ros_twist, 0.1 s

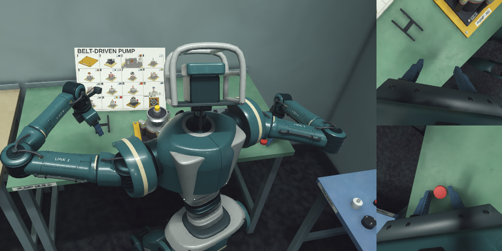R 125 -475 23, -5 25 -97, 98 18 -1, 43. L 418 208 162, 5 -25 -97, -98 -18 0, 75. Base. Camera -550 465 1082, 59 -44 -68, -54 -84 7

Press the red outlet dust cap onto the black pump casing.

right_twist: {linear: {x: 0.000, y: -0.001, z: -0.014}, angular: {x: 0.00, y: 0.00, z: 0.00}}
right_gripper: {position: 0.043}
left_twist: {linear: {x: 0.000, y: 0.000, z: 0.000}, angular: {x: 0.00, y: 0.00, z: 0.00}}
left_gripper: {position: 0.075}
cmd_vel: {linear: {x: 0.000, y: 0.000}, angular: {z: 0.00}}
